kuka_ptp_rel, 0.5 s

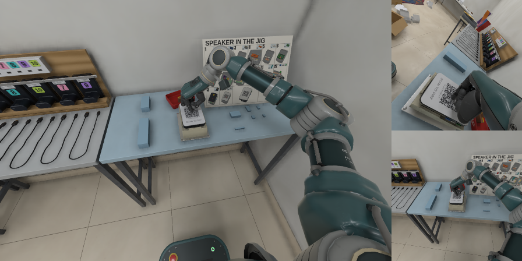R joints 77 40 -69 83 107 -75 -51, 575 -79 92, 3 2 -100, 2 100 2, 0, tips 21 44 80, 18 45 124, 6 44 75, -10 40 66, -23 39 60. Torso joints 580. Base. Camera 127 -16 497, 63 -11 -77, -18 -98 0

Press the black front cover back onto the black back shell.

PTP_REL {A1 0.34, A2 -0.01, A3 -0.71, A4 -0.25, A5 0.43, A6 0.36, A7 -0.25}
SET_index({index_x -1.5, index_y 3.7, index_z 1.3})
